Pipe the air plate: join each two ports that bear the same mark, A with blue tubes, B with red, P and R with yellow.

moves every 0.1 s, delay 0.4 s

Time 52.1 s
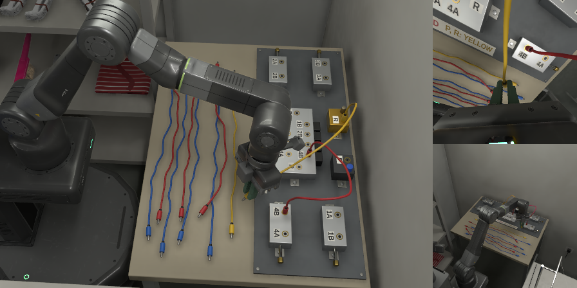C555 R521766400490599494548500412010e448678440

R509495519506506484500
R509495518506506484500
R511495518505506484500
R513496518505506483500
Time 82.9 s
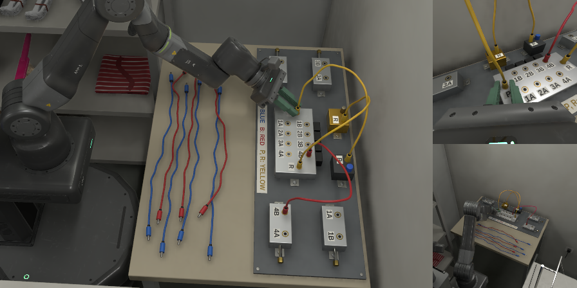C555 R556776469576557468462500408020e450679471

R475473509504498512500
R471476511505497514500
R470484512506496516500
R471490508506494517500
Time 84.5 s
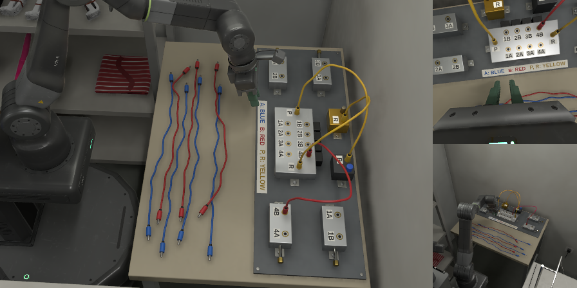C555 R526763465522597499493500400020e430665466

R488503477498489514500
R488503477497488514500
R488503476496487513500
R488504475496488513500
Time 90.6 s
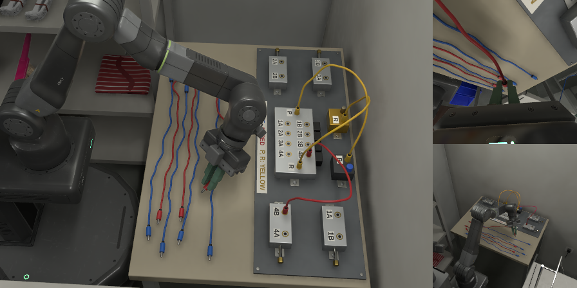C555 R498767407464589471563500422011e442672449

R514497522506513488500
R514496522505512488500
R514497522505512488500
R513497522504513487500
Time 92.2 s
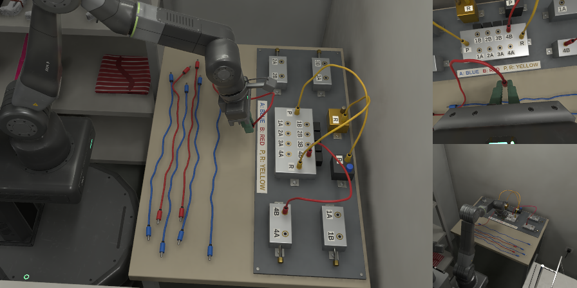C555 R524762445532595496490500401011e425662458

R536500502496511486500
R542502491496509487500
R545505482496507488500
R541512479496505490500
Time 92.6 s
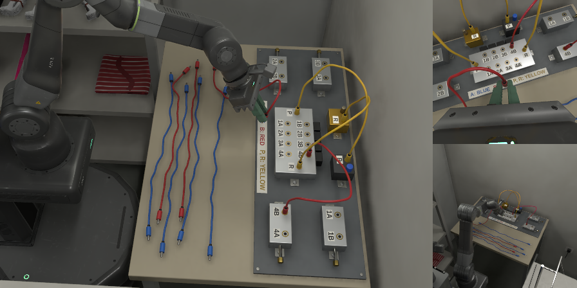C555 R534761452548586485471499404011e426663463

R533519482496503492500
R520519488
R510514493499500498500
R503507496
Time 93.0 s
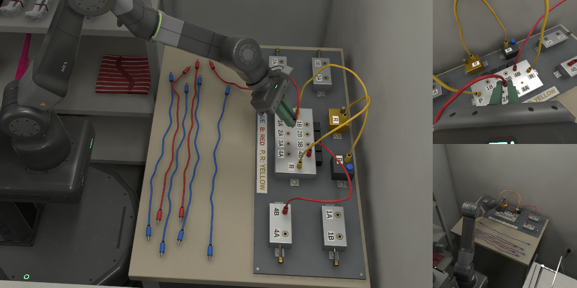C555 R553763448560575473459500409011e438669465

hold
hold
R499499499
hold
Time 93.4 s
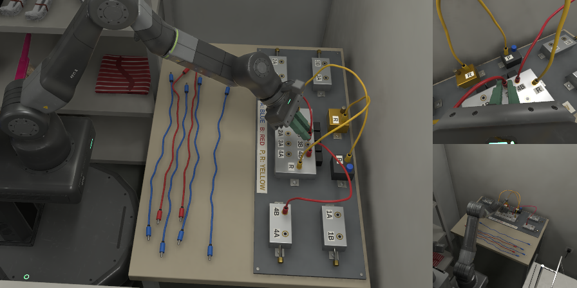C555 R561770444564571470458500409011e449677463

hold
hold
R500502499501500499500
R500505499
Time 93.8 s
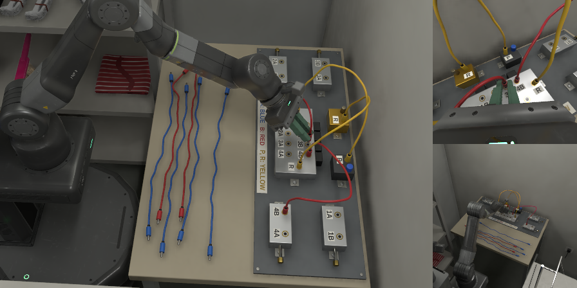C555 R561771443564571470458500409011e449677463

R500506500
R499505500
R499505500
R499506500
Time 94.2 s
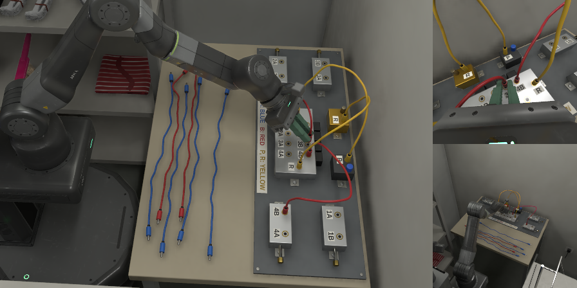C555 R561772443564571470457501410011e449677462

R499506499
hold
hold
hold
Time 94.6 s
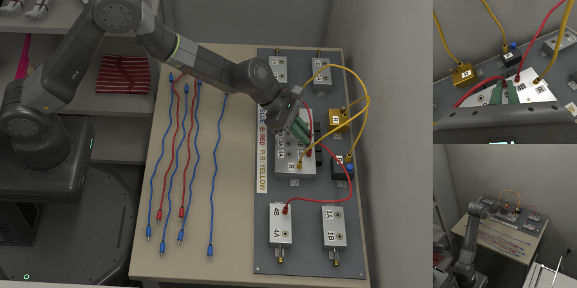C555 R561774443565570470457501410011e451678462

R499508500501501502500
R499514500
R498517500502500503500
R498519500
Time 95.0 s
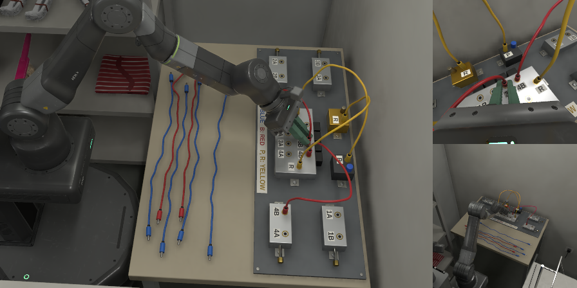C555 R561775443565570470458501409011e451679462

R498519500501500504500
R498520500501500504500
R498521500
hold
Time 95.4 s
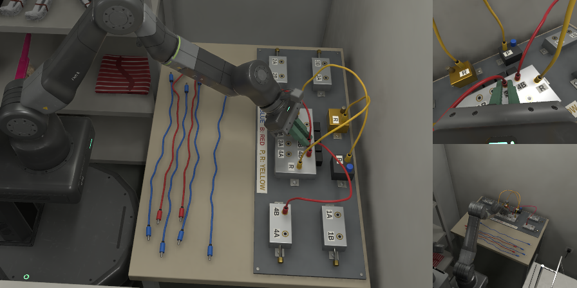C555 R561776443564571471457502410011e452679462

R498521500502500505500
hold
hold
R498510500500500502500
R499500500499500500500
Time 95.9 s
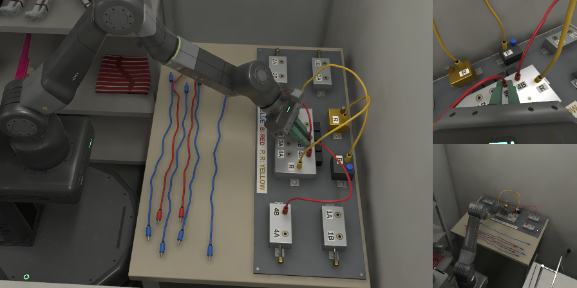C555 R561776443564571471457502410011e452680462

R499498500500500500500
hold
R499498500500500499500
hold
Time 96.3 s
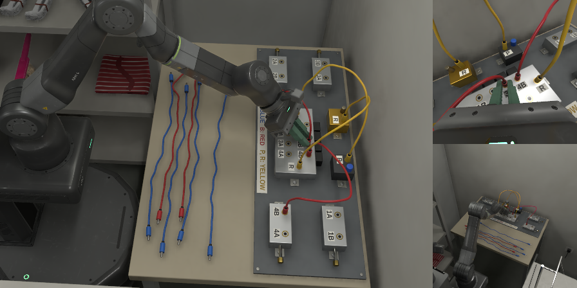C555 R561776443564571471457501410011e452679462

hold
R499499500
R499501500500500500510
hold
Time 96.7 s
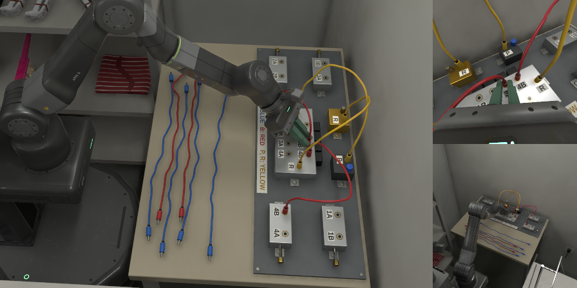C555 R561776443564571470457501410011e451679462

hold
hold
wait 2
R499498500
R495493502
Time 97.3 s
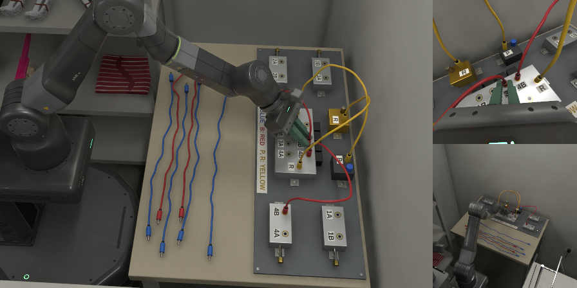C555 R561776443564571470457501410017e452679462

R490485504500500501500
R481476508502501504500
R472471512504501507500
R462475518505501510500
R455484522506501513500
